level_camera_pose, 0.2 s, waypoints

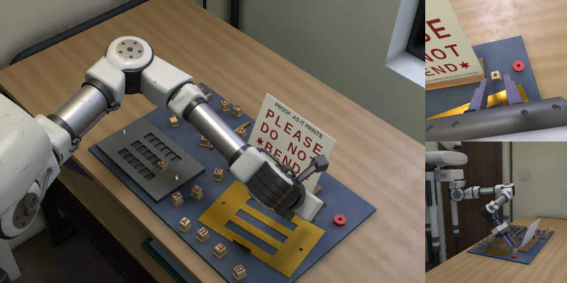R 203 982 775, 47 77 43, 69 -1 -73, 30. Base. Camera 1036, 0 72 70, 100 0 0
R551746444547577543569499427030 B500500500

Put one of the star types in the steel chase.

R552748445547577543569499427030
